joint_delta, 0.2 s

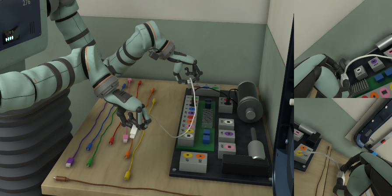R joints 63 45 -68 116 59 -102 126, 486 -92 1004, 14 9 -99, 98 -15 13, 6, tips 15 26 90, 16 50 92, 5 38 52. L joints 21 13 -4 117 26 -109 74, 507 259 1004, 25 -3 -97, -86 -47 -21, 5, tips 15 -26 90, 15 -50 92, 6 -38 53. Torso joints 331. Base. Camera 875 -904 1484, -37 84 -40, 91 41 1

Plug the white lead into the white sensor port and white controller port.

R501501512465481598423494t501509496i501491495m500500500 L505500482479436524594495t502482490i504518488m500500501 B500500500
